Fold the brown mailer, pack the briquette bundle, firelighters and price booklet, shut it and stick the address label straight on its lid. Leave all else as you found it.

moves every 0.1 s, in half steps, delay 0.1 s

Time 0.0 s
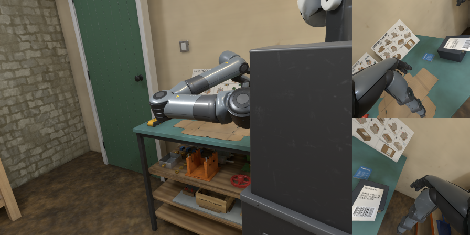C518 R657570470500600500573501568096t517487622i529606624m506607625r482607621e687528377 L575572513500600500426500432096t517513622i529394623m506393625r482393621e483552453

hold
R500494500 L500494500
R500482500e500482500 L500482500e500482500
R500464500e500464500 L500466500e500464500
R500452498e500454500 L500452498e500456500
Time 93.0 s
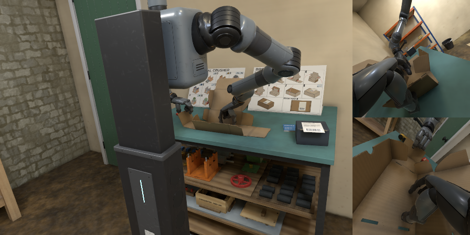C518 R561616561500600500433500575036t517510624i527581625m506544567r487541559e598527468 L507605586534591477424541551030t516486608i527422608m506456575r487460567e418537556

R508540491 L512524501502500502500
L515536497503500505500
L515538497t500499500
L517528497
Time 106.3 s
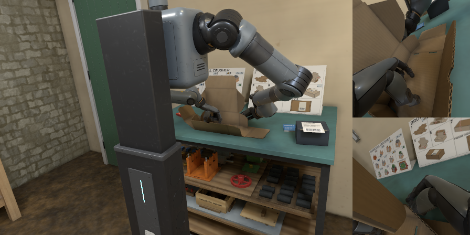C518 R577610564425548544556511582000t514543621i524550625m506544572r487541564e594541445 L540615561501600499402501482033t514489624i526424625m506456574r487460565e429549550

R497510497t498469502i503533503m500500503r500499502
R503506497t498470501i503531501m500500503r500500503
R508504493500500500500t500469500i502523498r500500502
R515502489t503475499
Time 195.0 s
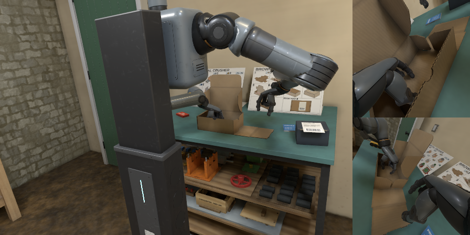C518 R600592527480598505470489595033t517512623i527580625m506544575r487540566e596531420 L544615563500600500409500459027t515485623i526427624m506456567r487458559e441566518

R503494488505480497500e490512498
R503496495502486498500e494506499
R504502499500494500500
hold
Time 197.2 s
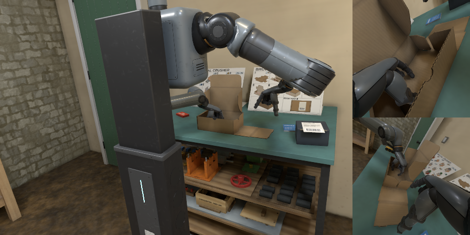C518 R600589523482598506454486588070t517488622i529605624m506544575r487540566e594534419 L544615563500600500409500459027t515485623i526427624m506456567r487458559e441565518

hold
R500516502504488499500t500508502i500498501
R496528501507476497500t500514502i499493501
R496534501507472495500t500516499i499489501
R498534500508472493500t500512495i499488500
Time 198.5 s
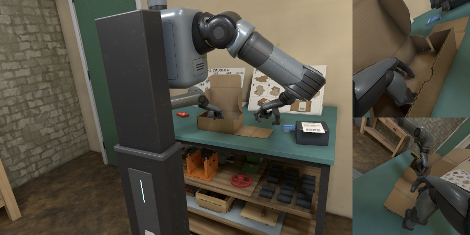C518 R599607519488599508421485560030t517515608i527578610m506544575r487540566e592539427 L544615563500600500409500459027t515485623i526427624m506456567r487458559e441565518

R503528503t501504499i500496499m500500497r500500498
R503528505t500499499i500500499m500499500r500500501
R503528505t500498500m500500501r500500501
R503528505
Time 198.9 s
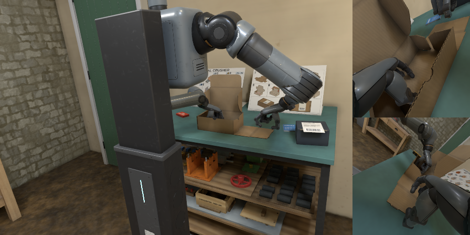C518 R599612519488599508421486559026t518518608i527575610m506544573r487540566e591541429 L544615563500600500409500459027t515485623i526427624m506456567r487458559e441565518

R503528505t500499500
R503526505
R503518505
hold
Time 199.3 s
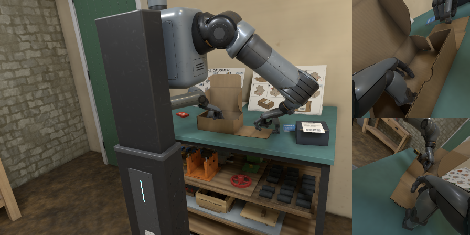C518 R599618519488599508421486560029t517515608i527577609m506544575r487540567e590543431 L544615563500600500409500459027t515485623i526427624m506456567r487458559e441565518

R503504503
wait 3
R503506505
R503510505
R503514505
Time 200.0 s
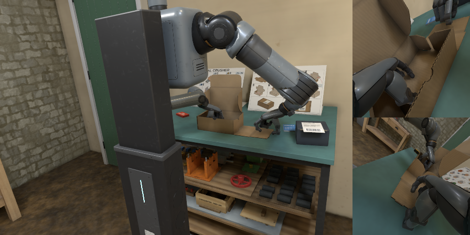C518 R599619519489599508421486560029t517515608i527577609m506544575r487540567e590543431 L544615563500600500409500459027t515485623i526427624m506456567r487458559e441565518

R503516505
R503514505500498500500
R503504505500500500500
hold
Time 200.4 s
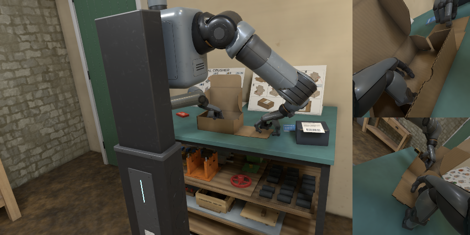C518 R600620519489599509421486559029t518515608i527577609m506544575r487540567e590544432 L544615563500600500409500459027t515485623i526427624m506456567r487458559e441565518

R503504505500500502500
hold
hold
hold
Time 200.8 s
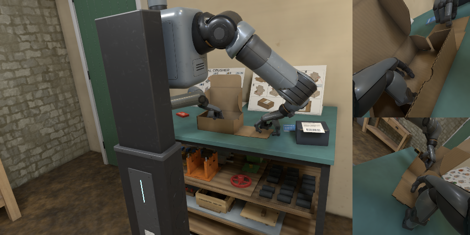C518 R600620519488599508421486559029t518515608i527577609m506544575r487540567e590544432 L544615563500600500409500459027t515485623i526427624m506456567r487458559e441565518

R496504507500498500500
R492506510t499500500
R489506514
R486504516
R491504512
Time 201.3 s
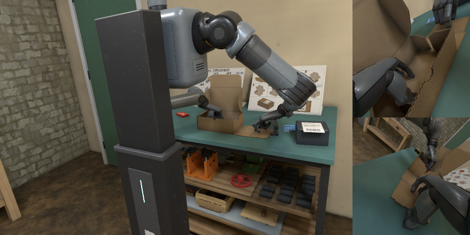C518 R598620520489599509420486559029t517515608i527577609m506544575r487540567e589544432 L544615563500600500409500459027t515485623i526427624m506456567r487458559e441565518

R492504510t500501500
R494500511 L492540498500500502500
R494494511t500503499
R494484511
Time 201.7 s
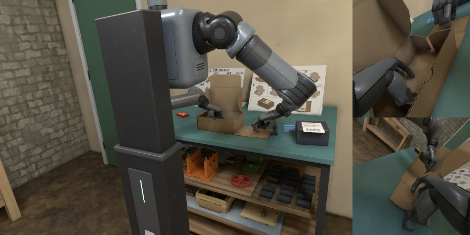C518 R597620521489599508420486559032t517513609i527577609m506544575r487540567e589544432 L544615563500600500409500458027t515485624i526427624m506456567r487458559e441565518

R491476512t500504498 L490540500
R487470514503498505500t500505498
R484464517506498511500
R479462520511498517500t500506497
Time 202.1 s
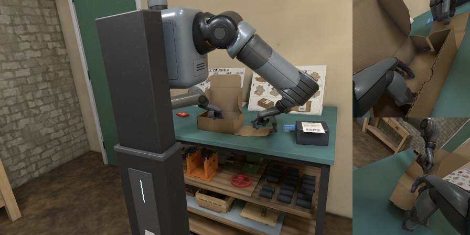C518 R596615521489599509420485559032t517512609i527577609m506544575r487540567e590543430 L544615563500600500409500458027t515485624i526427624m506456567r487458559e441565518

R477462524514498521500
R472466525515498524500t500506497
R468476526515500524500t500505498 Li500501500m500500501r500501501
R466504527510500519500
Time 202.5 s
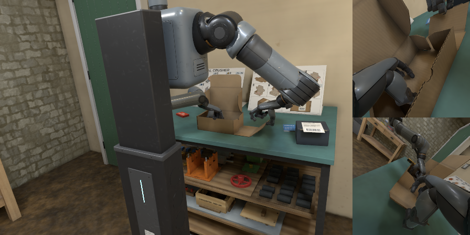C518 R593605524476595518423470556028t517517607i527577609m506544575r487540567e589543429 L544615563500600500409500458027t515485624i526427624m506456567r487458559e441565518

R467530528507500514500t500500499
R479534520t500499500 L494542501i500503500
R497510512t500498501
Rt500497501 Lt502492499i500503500m500500499r500499499
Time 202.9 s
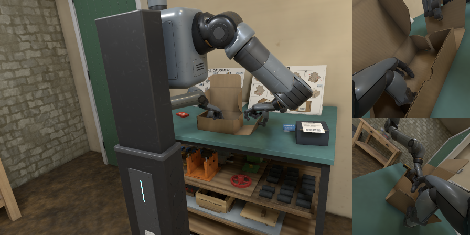C518 R586607529468592524426460554025t517520606i527577609m506544575r487540567e587547432 L544615563500600500409500458027t515484623i526426624m506456568r487459560e441565518

R503502503t500496501 L492540500t502491499i500503500
Rt500497501 Lm500500498
Li500504500r500500499
Rt500498500 Lt502490499
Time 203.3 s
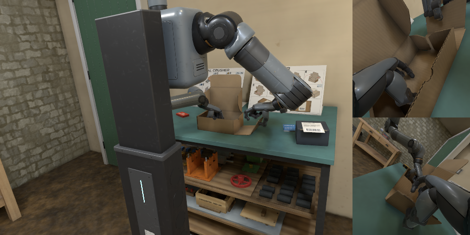C518 R587607528467591524426460554028t517516607i527577609m506544575r487540567e587547432 L544616563500600500409500458027t515485623i526427624m506456567r487458559e441565518

Rt500499500 Lm500500499r500500499
R501504504
R501504506 L490540500
R500510508498500500500
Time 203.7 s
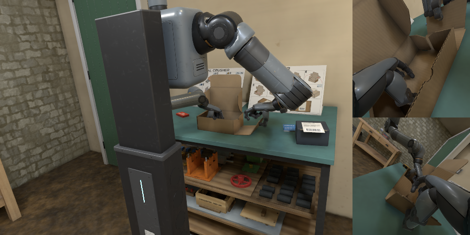C518 R587607528467591524426460554030t517514608i527577609m506544575r487540567e587547432 L544616563500600500409500458027t515485623i526427624m506456565r487458558e441565518

R496524509497500497500
R492534510497500495500
R492534510498500498500t500501500
R493522513
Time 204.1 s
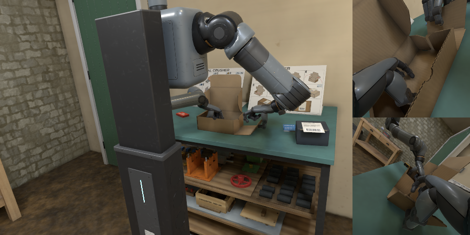C518 R585611529469592523426462555030t517514608i527577609m506544575r487540567e586548433 L544616563501600500409501458027t515485623i526427624m506456565r487458558e441565518

R493502513497500497500
R487486512490500488500
R478472510482500478500
R468466507479500473500
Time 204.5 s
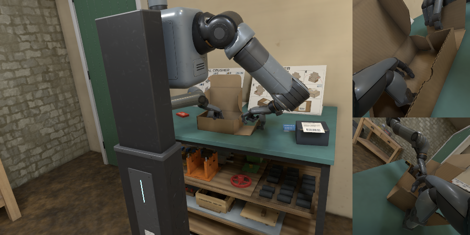C518 R584611530473594520424467556030t517515608i527577609m506544575r487540567e586548433 L544616563501600500409500458027t515485623i526427624m506456565r487458558e441565518

R458466503479500473500e524472485
R453468502481500475500
R448470503484500478500
R446472505487500485500
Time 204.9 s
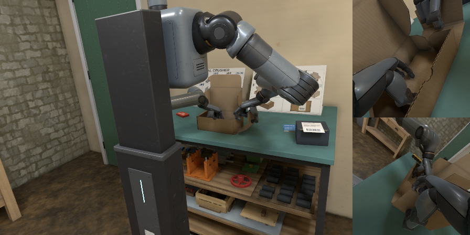C518 R576604530493600506420491559030t517515608i527577609m506544575r487540567e590543430 L544616563501600500409501458027t515485623i526427624m506456565r487458558e441565518

R448474511t501501499
R455480519
R459486528498500500500
R480492518501500504500
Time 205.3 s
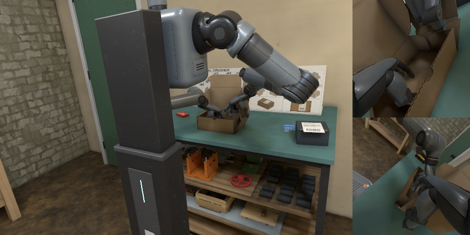C518 R565598531500600500419500559029t517515608i527577609m506544575r487540567e591542432 L544616563501600500409501458027t515485623i526427624m506456565r487458558e441565518

R530498484510500512500
R574496450516500522500
R591484440520500529500
R578460451520500529500
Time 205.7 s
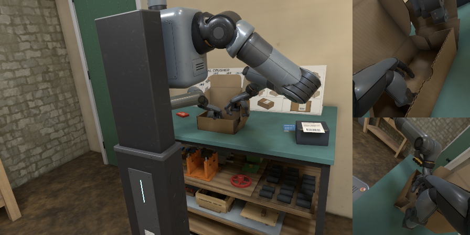C518 R569596528492599506419490558029t518516608i527577609m506544575r487540567e591541426 L544616563501600500409501459027t515485623i526427624m506456565r487458558e441565518

R544424477516500522500
R515416495507500514500
R503450505t499499500
hold
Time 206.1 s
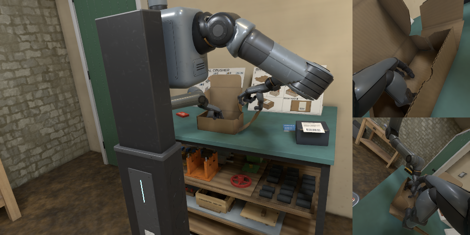C518 R579582521476595518423470556028t518516607i527577609m506544575r487540567e591535417 L544616563501600500409501458027t515485623i526427624m506456565r487458558e441565518

hold
hold
Rt500500501i500501501
Rt500497506i500505508
Rt500489513i501515515
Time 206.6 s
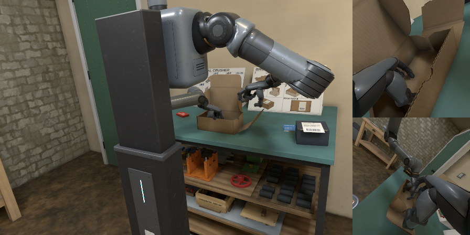C518 R579580521475595518423469556029t517515608i527577609m506544575r487540567e592535417 L544616563501600500409501458027t515485623i526427624m506456565r487458558e441565518

Rt500478513i502523513
Rt500476508
hold
Ri500503499
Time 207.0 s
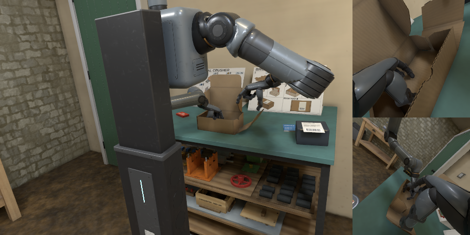C518 R579580521475595518423469556061t517495623i529601624m506544575r487540567e592535417 L544616563501600500409501458027t515485623i526427624m506456565r487458558e441565518

Rt500497499i500503499
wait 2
R514504501503500505500t500507502i499496502
R525504497508500510500t500514502i499487502
R530504494509500514500t500518501i498484501
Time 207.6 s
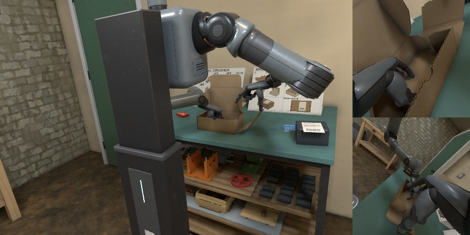C518 R579580521474595519424468556070t517488622i529605624m506544575r487540567e592535417 L544616563501600500409501458027t515485623i526427624m506456565r487458558e441565518

R529504496507500514500t500513500
R528504496508500512500t500511500i499491500
R529504496508500512500i499495500
R529506496508500512500t500505500i499495500
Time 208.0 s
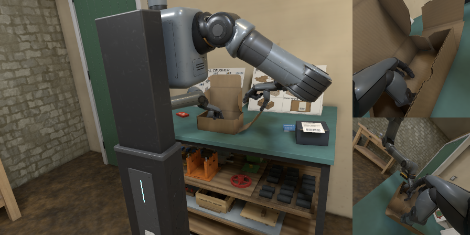C518 R585580519465590526427457553043t517506623i527588625m506544575r487540567e590537416 L544616563501600500409501458027t515485623i526427624m506456565r487458558e441565518

R529506498508500512500i500496500
R528506496508500512500i500499500
R525504497508500512500t500506500i499494500m500500498r500500498
R516504499t500499500i500499500m500500499r500500499
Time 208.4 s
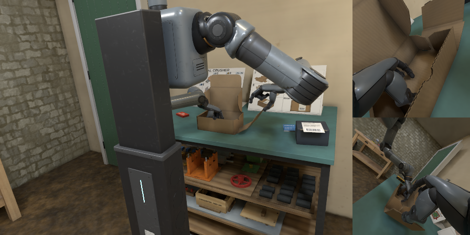C518 R590580517458585531431447550035t517511623i527582625m506544575r487540567e589539417 L544616563501600500409501458027t515485623i526427624m506456565r487458558e441565518

Rt500505500i499493499m500500499r500500499
Rt500498500i500502500m500500501r500500501
Rt500498500i500502500
R510508502
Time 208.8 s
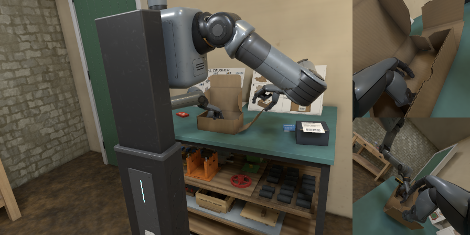C518 R591580516455583533433444549031t517514624i526579625m506544574r487540566e588540418 L544616563501600500409501458027t515485623i526427624m506456565r487458558e441565518

R537536481
R561568464500500502500
R546588475502500502500
R515590497501500504500
